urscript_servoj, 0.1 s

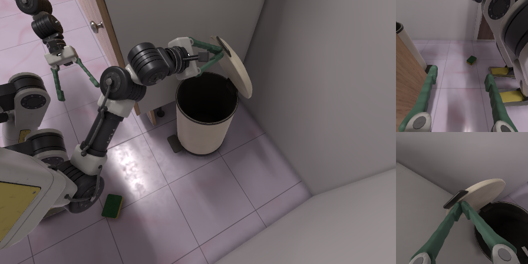R joints 59 -1 -29 115 30 -56 -153, 787 -110 564, 91 15 -38, -11 -80 -59, 0. L joints 69 63 -83 118 -16 8 -169, 355 136 338, 0 -87 -50, -99 8 -14, 124. Torso joints 9. Camera 457 -510 1057, 27 36 -90, 87 -49 7
servoj([1.0348, -0.0093, -0.5131, 1.9989, 0.5214, -0.9823, -2.6773]) # right
rq_move(255) # right
servoj([1.2064, 1.1082, -1.4524, 2.0630, -0.2847, 0.1393, -2.9416]) # left
rq_move(0) # left
set_torso([0.009])

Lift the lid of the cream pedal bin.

servoj([1.1479, -0.0295, -0.4496, 1.8759, 0.4002, -0.9932, -2.5667]) # right
